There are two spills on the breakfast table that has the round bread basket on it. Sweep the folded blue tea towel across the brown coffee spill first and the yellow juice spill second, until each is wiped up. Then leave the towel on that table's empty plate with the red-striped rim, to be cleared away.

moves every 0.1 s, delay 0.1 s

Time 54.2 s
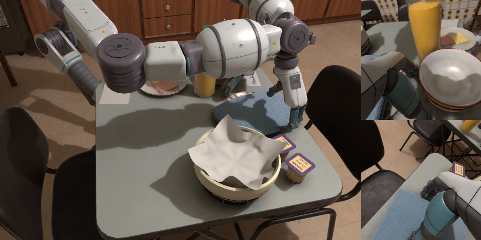C542 R579659435488593535531537412107t521494653i530621654m506622655e464603415 L555665484488593534577487563119t522514652i530370654m506370654e565617588

L504500497496502496500
L503501496496502496500
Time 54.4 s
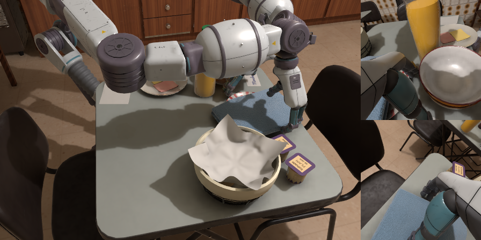C542 R579659435488593535531537412107t521494653i530621654m506622655e464603415 L556665483492595531577486562119t522514652i530370654m506370654e565617589

L503500496495502496500
L503500496495502495500
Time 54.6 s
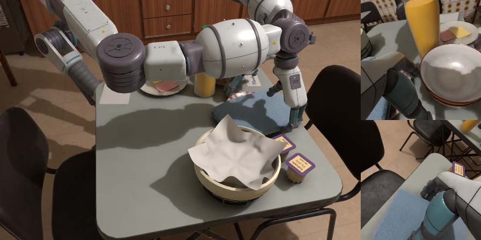C542 R579659435488593535531537412107t521494653i530621654m506622655e464603415 L557665482495596529577486562119t522514652i530370654m506370654e565617589

L504500497496502495500
L504500496496502496500e501497503
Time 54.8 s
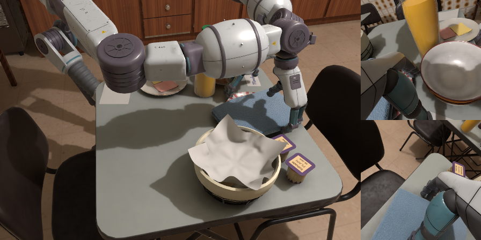C542 R579659435488593535531537412107t521494653i530621654m506622655e464603415 L558665482499597525578485561119t522514652i530370654m507370654e565617590

L504500496495502496500e502495504
Rm500498500 L504500496495502496500m498500500e501497505
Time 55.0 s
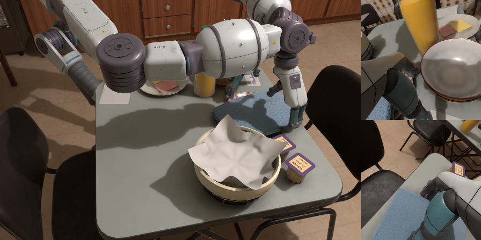C542 R579659435488593535531537412108t521494653i530621654m506623654e464603415 L559665481502597523579484560119t522514652i530370654m507370654e565617590

L504500496495501496500
L504500496495501496500
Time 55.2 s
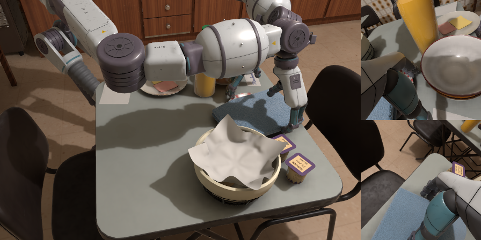C542 R579659435488593535531537412108t521494653i530621654m506623654e464603415 L560665480505598519579484559119t522514652i530370654m507370655e566616591

L504501496495501496500m497500500
Rm499497500 L504500495495501496500
